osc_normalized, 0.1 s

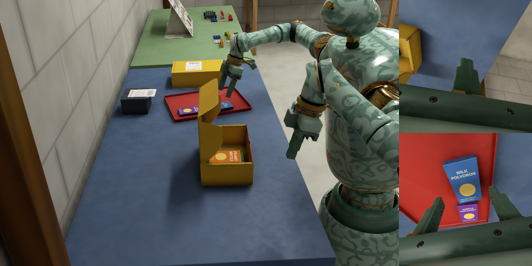R 491 -396 82, 33 10 -94, -31 95 -1, 74. L 375 309 213, 26 0 -97, 0 100 0, 0. Base. Camera 600 1154 768, 0 -87 -50, -100 2 -5

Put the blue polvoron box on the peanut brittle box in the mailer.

[0.033, 0.010, -0.078, 0.000, 0.000, 0.000, -0.34, 0.000, 0.000, 0.000, 0.000, 0.000, 0.000, 1.00, 0.000, 0.000, 0.000]
